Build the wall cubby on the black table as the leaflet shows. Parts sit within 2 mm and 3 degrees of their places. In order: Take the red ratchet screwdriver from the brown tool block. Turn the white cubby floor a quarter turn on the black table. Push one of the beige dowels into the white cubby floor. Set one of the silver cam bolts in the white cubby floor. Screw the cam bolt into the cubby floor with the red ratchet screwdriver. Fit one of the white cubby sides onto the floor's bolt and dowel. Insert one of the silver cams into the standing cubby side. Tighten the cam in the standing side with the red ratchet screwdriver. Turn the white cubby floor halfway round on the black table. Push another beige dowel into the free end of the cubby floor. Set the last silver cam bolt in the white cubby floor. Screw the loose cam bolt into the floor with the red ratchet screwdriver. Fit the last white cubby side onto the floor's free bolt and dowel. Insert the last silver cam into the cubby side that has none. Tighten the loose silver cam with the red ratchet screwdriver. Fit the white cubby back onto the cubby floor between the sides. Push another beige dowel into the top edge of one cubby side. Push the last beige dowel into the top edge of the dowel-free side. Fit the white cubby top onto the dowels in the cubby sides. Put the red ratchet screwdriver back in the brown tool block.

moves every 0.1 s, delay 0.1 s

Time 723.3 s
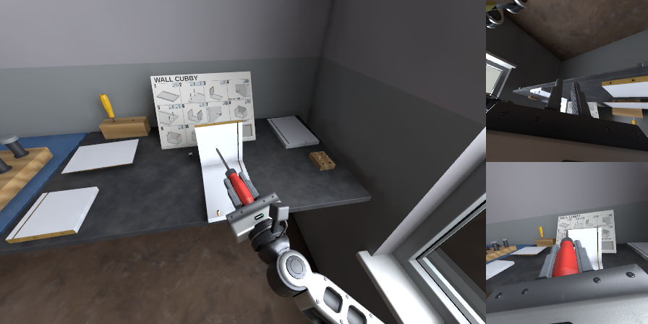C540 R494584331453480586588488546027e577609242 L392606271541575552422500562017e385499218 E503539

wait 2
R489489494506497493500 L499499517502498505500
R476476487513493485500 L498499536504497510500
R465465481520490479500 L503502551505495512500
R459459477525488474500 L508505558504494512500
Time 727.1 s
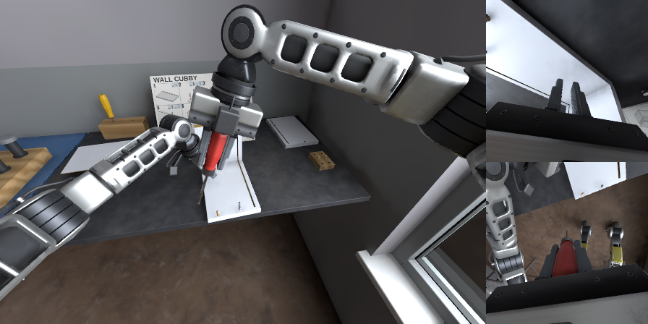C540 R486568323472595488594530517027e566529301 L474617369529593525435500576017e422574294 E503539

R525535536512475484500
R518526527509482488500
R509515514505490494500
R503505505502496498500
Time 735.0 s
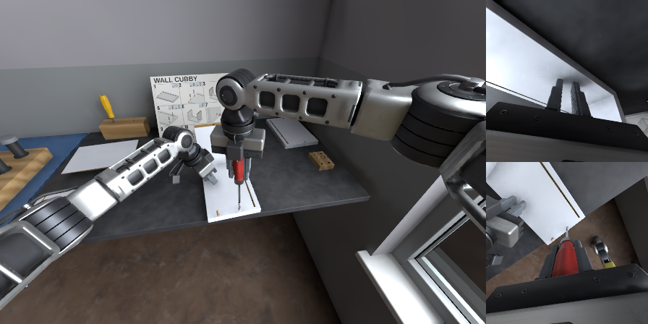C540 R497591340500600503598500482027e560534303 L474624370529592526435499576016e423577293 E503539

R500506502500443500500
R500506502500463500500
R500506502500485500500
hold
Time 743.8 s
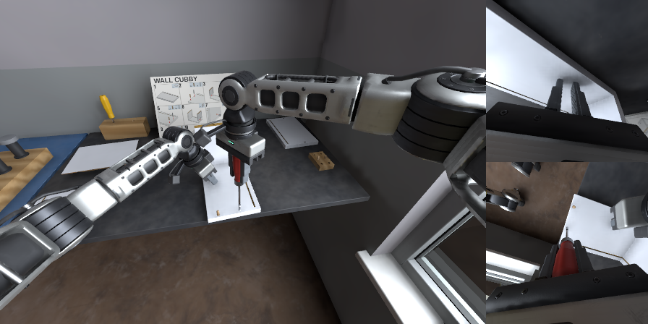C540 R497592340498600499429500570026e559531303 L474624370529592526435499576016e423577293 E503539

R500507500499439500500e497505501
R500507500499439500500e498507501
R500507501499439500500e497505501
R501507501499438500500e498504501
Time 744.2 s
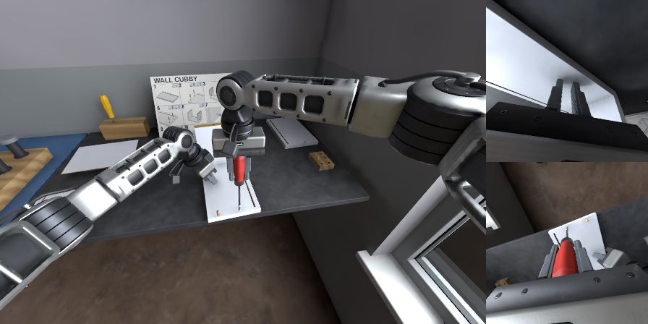C540 R497592339500600499402500479026e558532303 L474624370529592526435499576016e423577293 E503539

R501507501499438499500e499504500
R501507501499439499500e500506500
R501507501499439499500e500504500
R501507501499439499500e501505500
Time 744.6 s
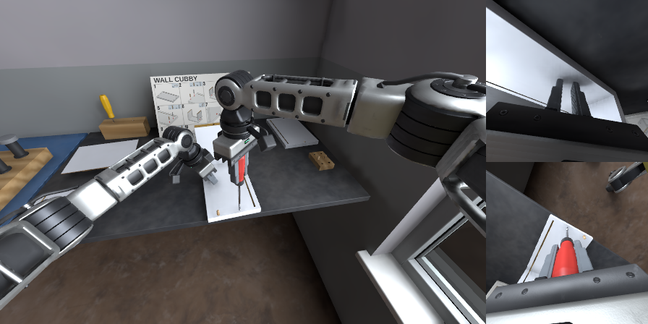C540 R497591339502600500454500411026e558533303 L474624370529592526435499576016e423577293 E503539

R501507501499439499500e501503500
R501507502499439499500e501502500
R501507502499439499500
R501507502500439499500
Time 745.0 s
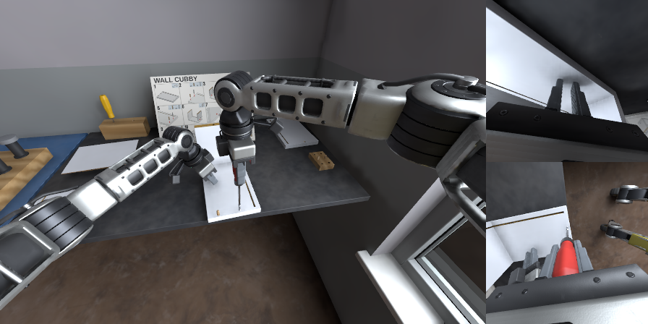C540 R497592340502600501540500408026e558533303 L474624370529592526435499576016e423577293 E503539

R501507502500439500500
R501507502500439500500e504502500
R501507502500439500500
R500507502500439499500
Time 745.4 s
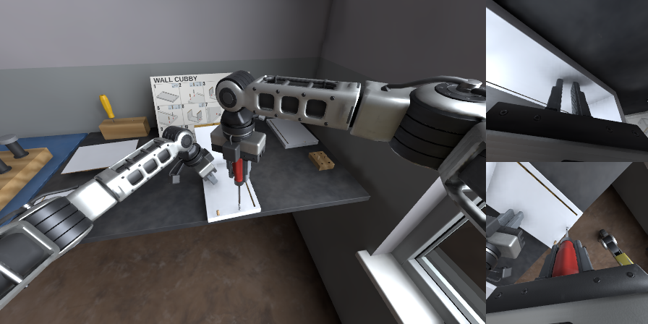C540 R497591340500600503596500472026e559534303 L474623370529592526435499576016e423576293 E503539

R500507503500439499500
R500507502500443500500e503503500
R500507502500464500500
R500507502500486500500
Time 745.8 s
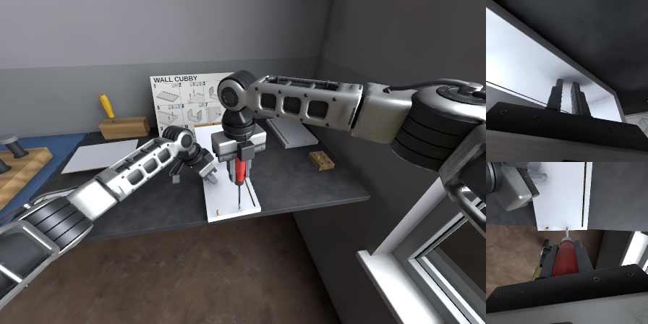C540 R497592339499600502586500551026e560535303 L474624370529592526435499576016e423577293 E503539

R500507502500497500500
hold
hold
hold
hold
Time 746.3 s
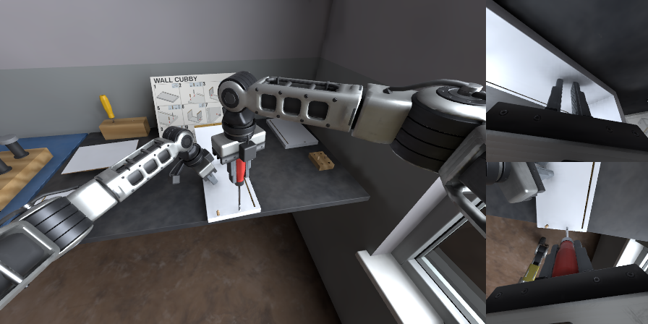C540 R497592340499600502583500555026e560535303 L474624370529592526435499576016e423577293 E503539

R500509502500520500500
R500511502500541500500
R500511502500551500500e498501500
R501511502500552500500
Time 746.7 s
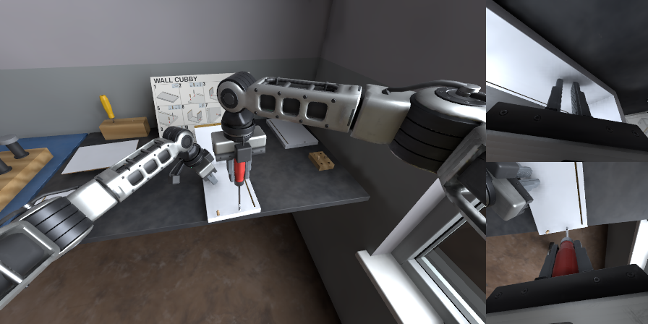C540 R497592340500600503598500522026e560535303 L474624370529592526435499576016e423577293 E503539

R501511502500553500500
R501511502500551500500
R501511502500540500500
R501511502499527500500
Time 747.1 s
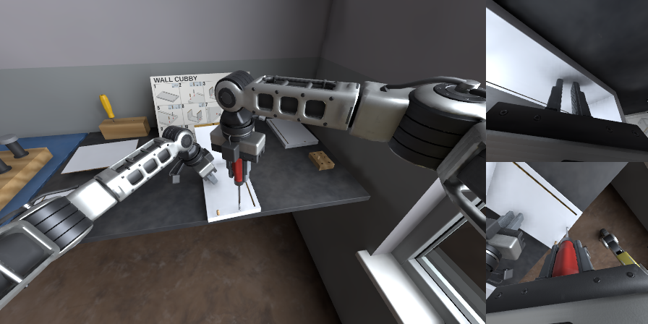C540 R497591340501600503588500452026e559534303 L474623370529592526435499576016e423577293 E503539

R501511502499520500500e499501500
R501511502500519500500
R501511502500519500500
R501511502499521500500
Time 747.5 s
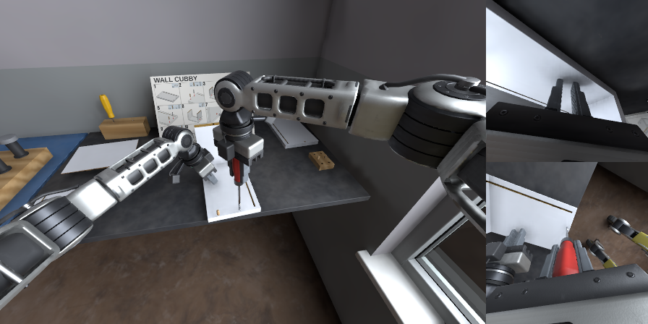C540 R497591340502600503573501432026e559534303 L474623370529592526435499576016e423577293 E503539

R501512502499532500500
R501512502499545500500
R501512501499552500500e499502500
R501512501499553500500
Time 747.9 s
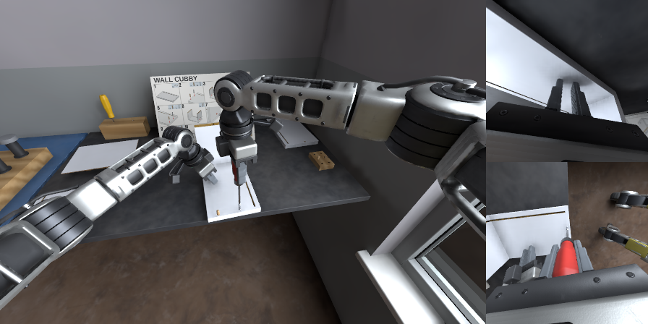C540 R497591340502600501537501407026e558534303 L474623370529592526435499576016e423577293 E503539

R501512501499553499500
R501512501499551499500
R501512501499539500500
R501512501499527500500
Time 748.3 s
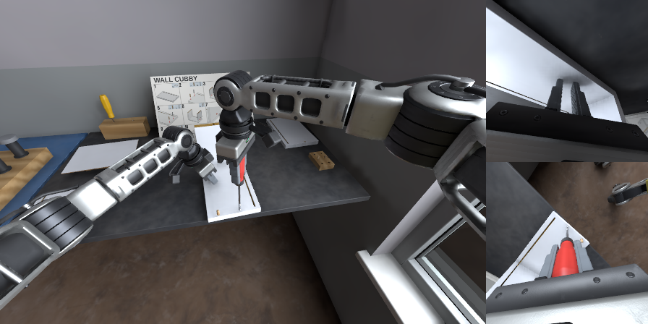C540 R497591340502600500464501407026e557534303 L474623370529592526435499576016e423577293 E503539

R501512501499520500500e501502500
R501512501499519500500e499501501
R501512501499519500500
R500512501499521500500
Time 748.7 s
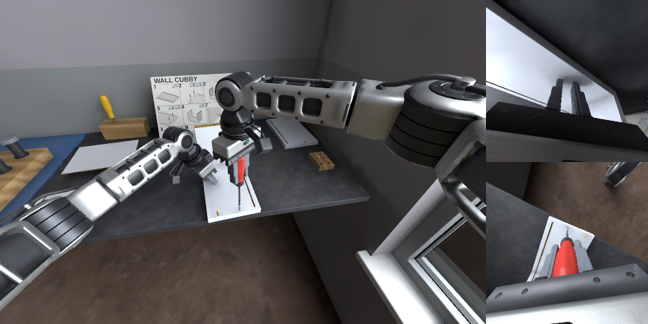C540 R497592340501600499434500425026e558533303 L474624370529592526435499576016e423577293 E503539

R500512501499532500500
R500512501499545500500
R500512501499551500500e501503500
R500512501498551500500e500501500
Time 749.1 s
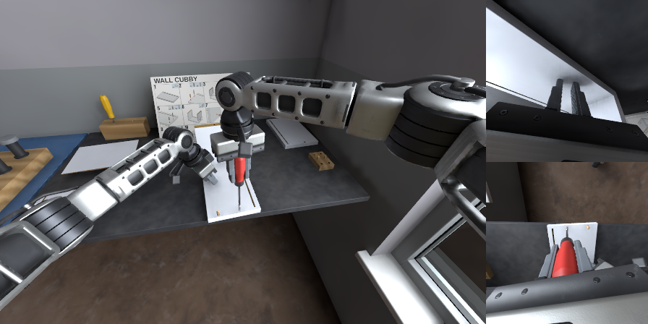C540 R497592340501600499406501466026e558534303 L474624370529592526435499576016e423577293 E503539

R500512501499540500500
R500512501499527500500
R500512501499520501500
R500513501499518501500
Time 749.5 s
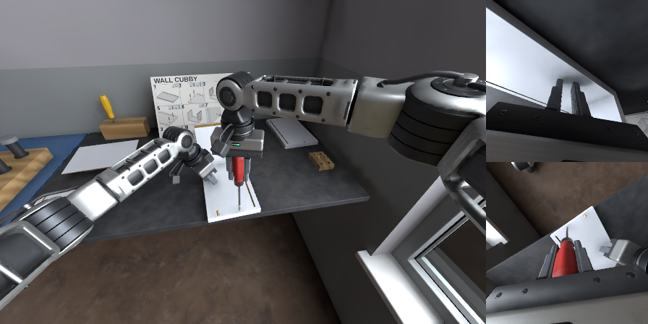C540 R497592340500600498401500516026e558533303 L474624370529592526435499576016e423577293 E503539

R500513501499518500500
R500513501499521500500
R500513501499533501500
R500513501499545501500e503501500
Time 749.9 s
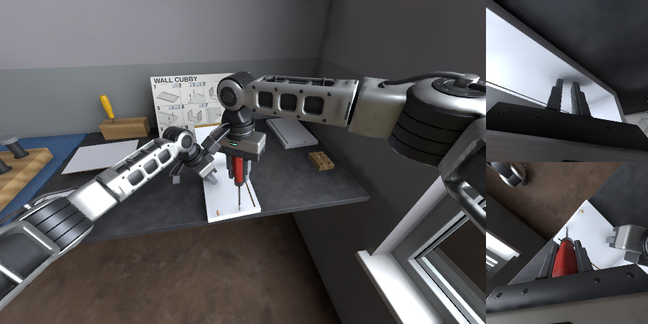C540 R497592340499600499410500543026e558533303 L474624370529592526435499576016e423577293 E503539

R500513501499552501500e503500500
R499513501499551501500e501502501
R500513502499539501500e501503501
R500513502499526501500
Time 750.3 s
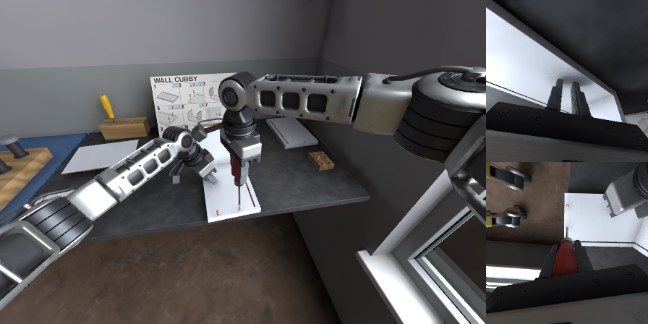C540 R497592340498600500457500590026e559531303 L473624370529592526435499576016e423577293 E503539

R500513501499520501500
R499513501500519501500 L500514499
R499513501500519500500
R499513502499518501500
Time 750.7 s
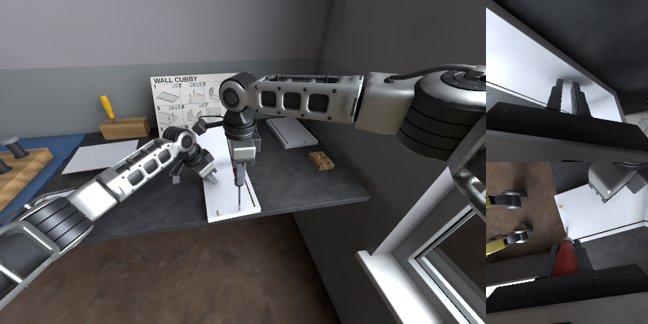C540 R497592340498600500481499598026e559531303 L473624370529592526435499576016e423577293 E503539

R500513502499512501500
hold
hold
hold
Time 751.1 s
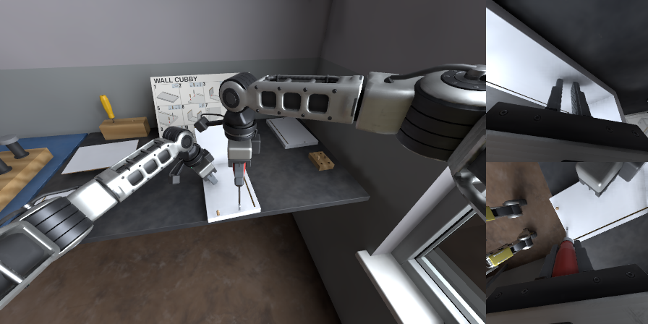C540 R497592340498600501497499600026e559530303 L473624370529592526435499576016e423577293 E503539

hold
R499513502499478500500
R499513502499455500500e498509501
R500514501499444501500e500509501
R500514501499443501500e499507501
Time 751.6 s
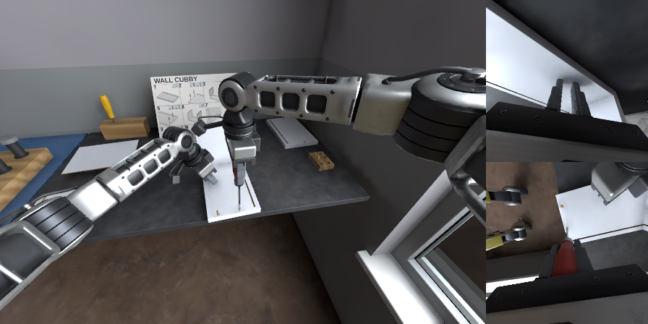C540 R497592340499600500467500594026e559531303 L474624370529592526435499576016e423577293 E503539

R500514501499443501500
R500514500499443500500
R500513500499442500500
R500513500499442500500e498508501
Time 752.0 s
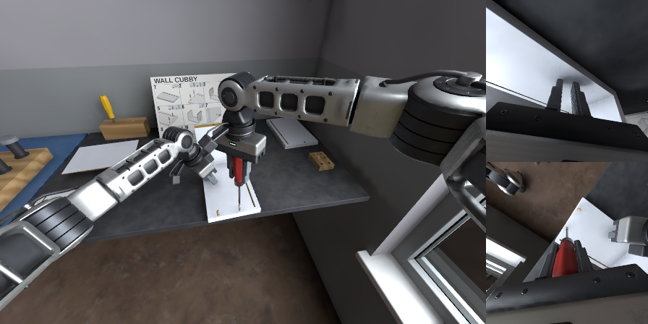C540 R497592340499600499413500549026e558533303 L474624370529592526435499576016e423577293 E503539

R501513501498442500500e499507500
R501513501498443500500e499506500
R501513501499443499500e500508500
R501513501499442499500e500508500
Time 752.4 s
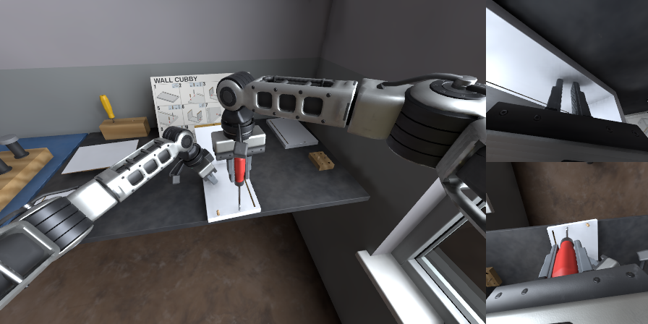C540 R497592340500600498405500469026e558533303 L474624370529592526435499576016e423577293 E503539

R501513501499442499500e500506500
R501513501499443499500e500504500
R501513501499443499500
R501513502499442499500
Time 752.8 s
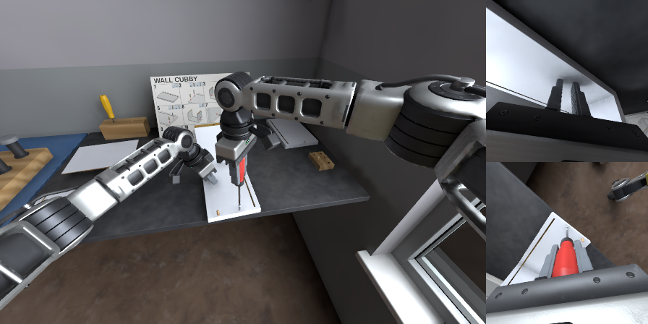C540 R497592340502600500459501409026e558534303 L474624370529592526435499576016e423577293 E503539

R502513502499442499500
R502513502499446499500e503506500
R502513502500466500500e502503501
R501513502500487499500
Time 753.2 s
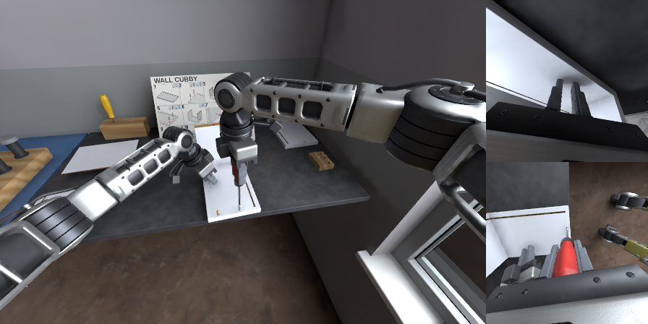C540 R497592340502600502547501412026e558535303 L474624370529592526435499576016e423577293 E503539

hold
hold
R502513502499515500500
R502513502499531500500
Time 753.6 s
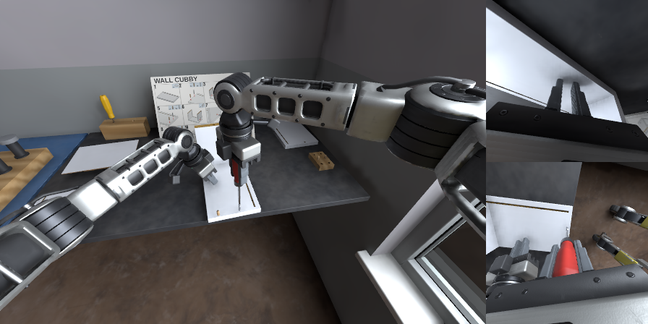C540 R497592340502600502557500418026e558534303 L474624370529592526435499576016e423577293 E503539

R501513502499539500500
R501513501500540499500
R501513501499541499500e498502500
R501513501499541500500
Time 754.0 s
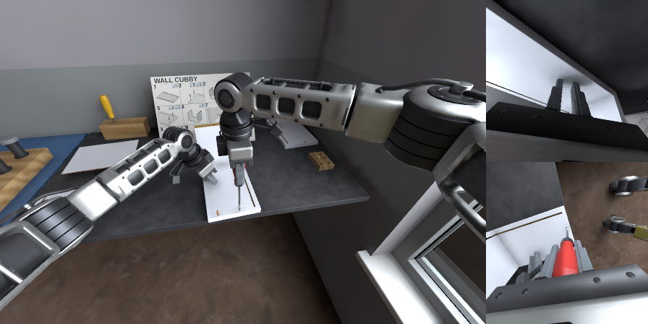C540 R497592340502600501518501402026e558535303 L474624370529592526435499576016e423577293 E503539

R501513501499541500500
R501513501499541500500
R501513501499541500500
R501513501499539500500e501503500
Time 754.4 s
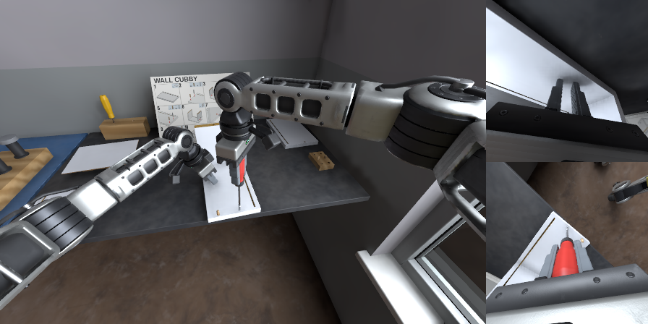C540 R497592340502600500455501411026e558534303 L474624370529592526435499576016e423577293 E503539

R501513501498530500500e500502500
R501513501498521500500
R501513501499516500500
R500513501499514500500
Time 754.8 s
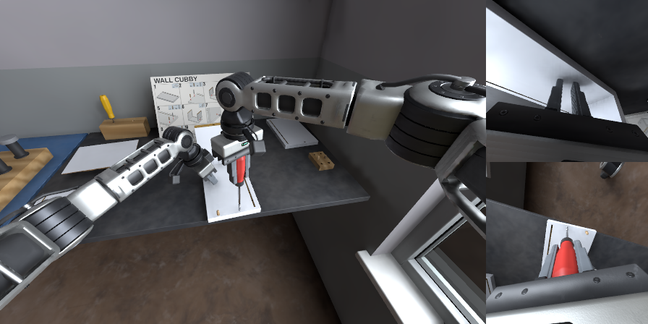C540 R497592340501600499422500437026e558533303 L474624370529592526435499576016e423577293 E503539

R500513501498514500500
R500513501498516500500
R500513501499525500500
R500513501499535500500
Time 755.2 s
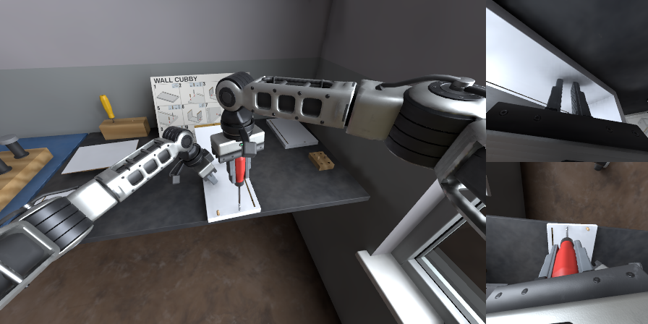C540 R497592340501600499413500451026e558534303 L474624370529592526435499576016e423577293 E503539

R500513501499540500500e501502500
R500513501499539500500
R500513501499530500500
R500513501499521501500
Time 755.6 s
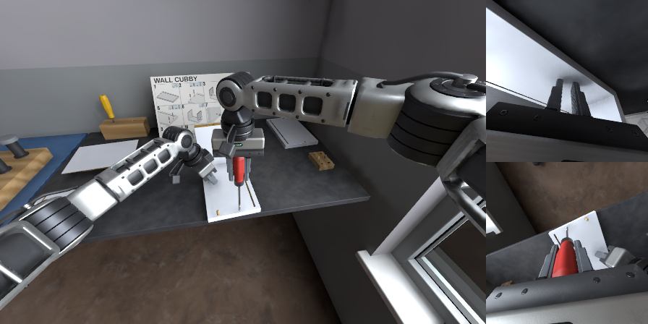C540 R497592340500600499400500496026e558533303 L474624370529592526435499576016e423577293 E503539

R500513501499516501500
R500513501499515501500
R500513501499514500500
R500513501499516500500
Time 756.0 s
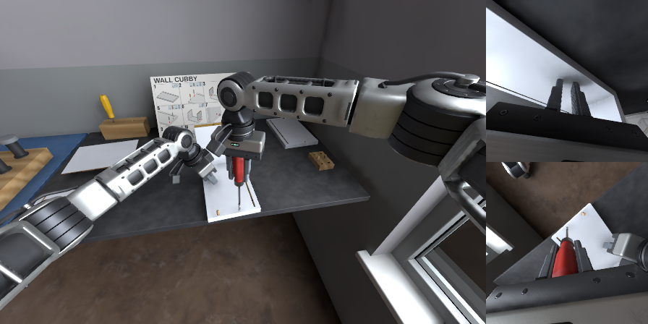C540 R497592340500600499404500527026e558533303 L474624370529592526435499576016e423577293 E503539

R500513501499525501500
R500513502498534501500e502503500
R500513502498530501500e501501500
R500502502500497500500e501500500 L500502502500500500500
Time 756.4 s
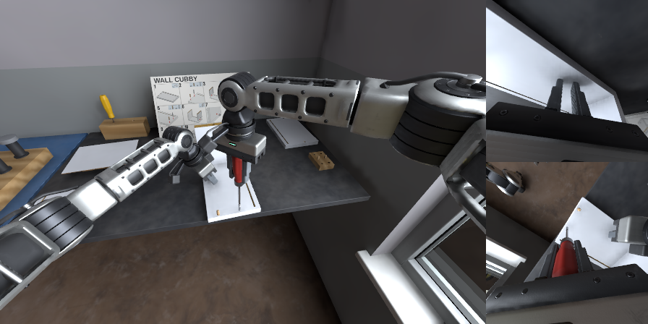C540 R497592340499600499417500556027e559532303 L473624370529592526435499576016e423577293 E503539

hold
hold
hold
hold
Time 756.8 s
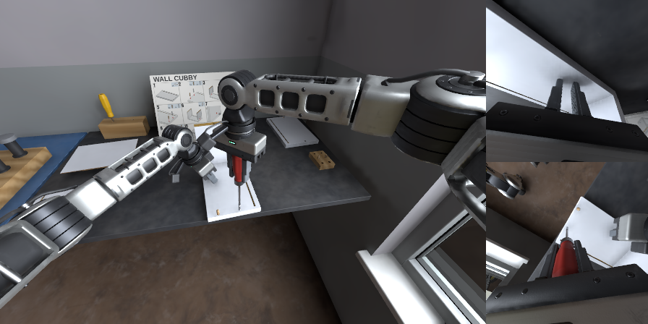C540 R497592339499600498415500553027e559532302 L474623370529592526435499576017e423576292 E503539

hold
R500494501500497500500 L500495500
R500486501500494500500 L500486500
R500475501501495500500 L498471500
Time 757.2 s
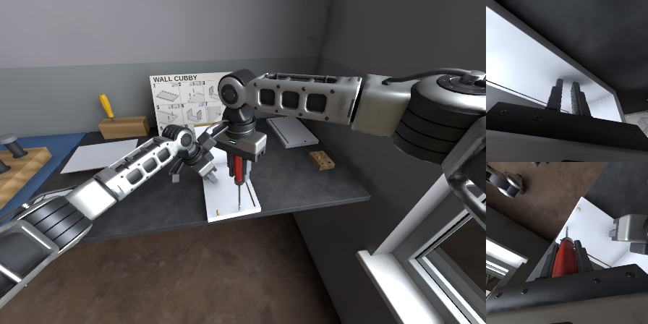C540 R497591339499600498415500552026e559532302 L474623370529592526435499576017e423576292 E503539

R499471497500497502500 L493464497500501499500
R497483485495498510500 L474473491500503497500
R494501470489499520500 L455487484500505494500
R492519456484501528500e551536494 L444494480501506493500
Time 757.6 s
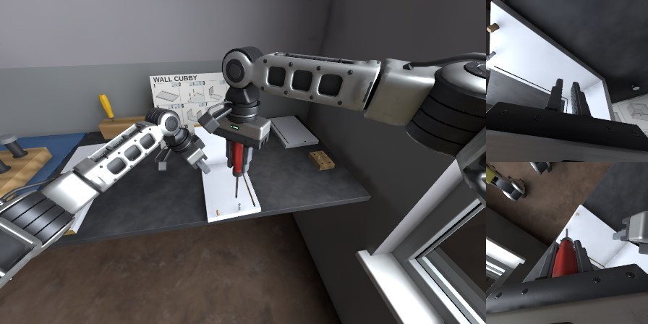C540 R497582337493600496412496547026e562529301 L469611368531592526436500577017e417573292 E503539

R490529447482502533500e556549487 L442494479501506492500
R489533443481503535500e553559479 L442494480501506492500
R488532441482503535500e546564471 L444495481501506493500
R489528440483504534500e541564462 L452495483501505494500
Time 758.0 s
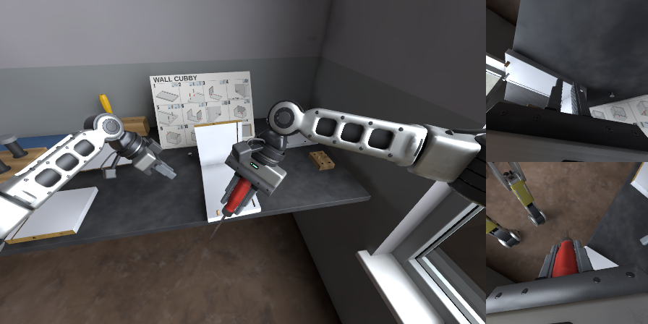C540 R493594313446579471423467555026e584548297 L442608358545586524444506583017e399573278 E503539

R491525439484505534500e534563454 L464497487501504495500
R493520439485506533500e528560446 L481498493
R495516439487506532500e521556440
R498511440488506531500e515550435 L500500500
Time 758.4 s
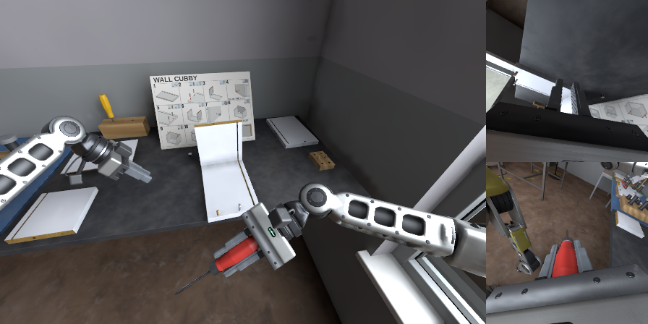C540 R490603290417542463445451568026e599574278 L429606353551583523449508585017e390571270 E503539

R500508443489505529500e508542434
R501504452492504523500
R502501464494503517500
R501500480497502510500
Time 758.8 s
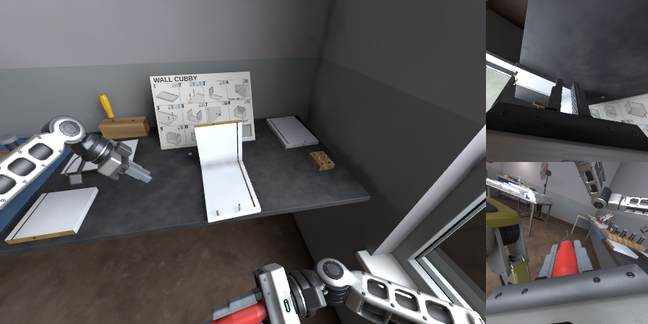C540 R490606266405497468474446580026e604591252 L429606353550583523449508585017e390571270 E503539

hold
R500500499
hold
hold
B500500496
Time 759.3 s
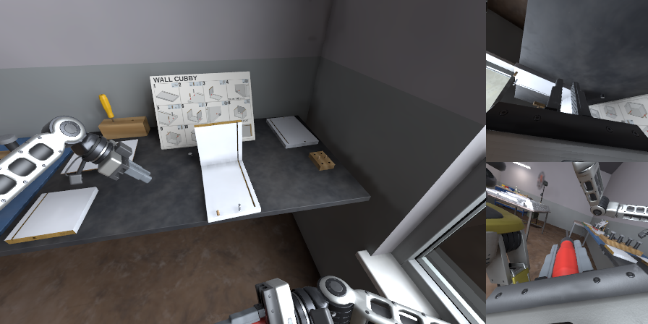C540 R490606262405491469479446581026e604594246 L429606353550583523448508585017e390571270 E503539

B500500489
B500500480
L501500500 B500500471
B500500463
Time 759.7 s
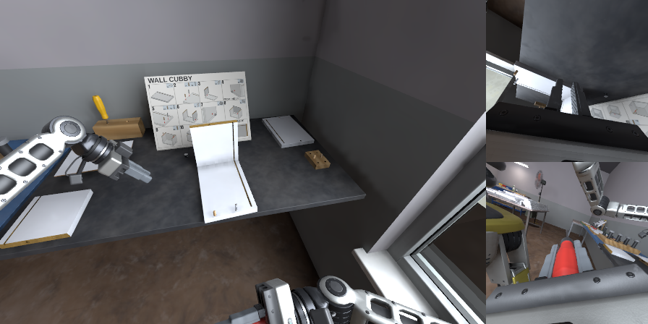C540 R490606262405491469478446581026e604594246 L429606353550583523448508585017e391571270 E503539

B500500456
L501500500 B500500449
B500500442
B500500436
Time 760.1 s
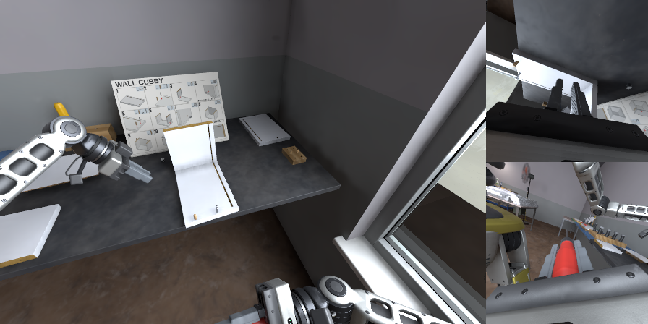C540 R490606262405491469478446581026e604594246 L430606353550583523448508585017e391571270 E503539

L500500501 B500500431
B500500427
L501500500 B500500423
R501500500 B500500419
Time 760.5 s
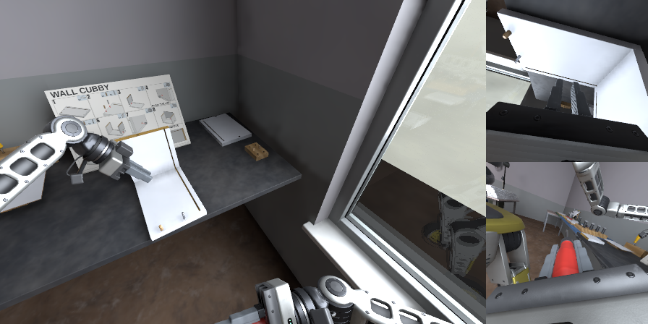C540 R490606262405491469478446581026e604594246 L430606354550583522449508585017e391571271 E503539

B500500417
B500500416
B500500415
B500500415
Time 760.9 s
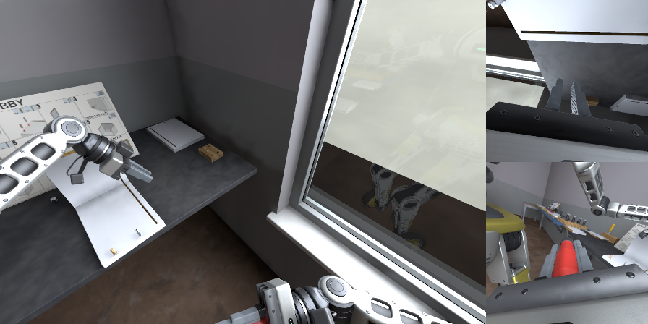C540 R490606262405491469478446581026e604594246 L430606353550583522449508585017e391571271 E503539

B500500417
B500500419
B500500422
B500500426
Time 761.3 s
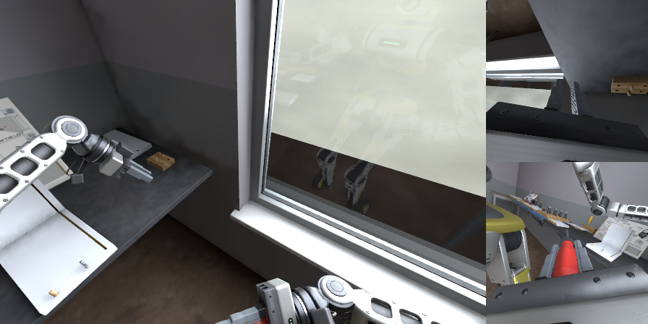C540 R490606262405491469478446581026e604594245 L430606353550583522449508585017e391571271 E503539

B500500430
B500500435
B500500441
L499500500 B500500447
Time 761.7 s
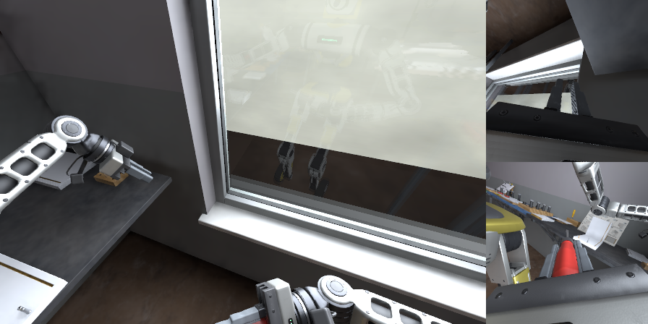C540 R490606262405491469479446581026e604594245 L430606353550583522449508585017e391571271 E503539

R499500500 B500500454
B500500462
B500500470
L499500499 B500500478
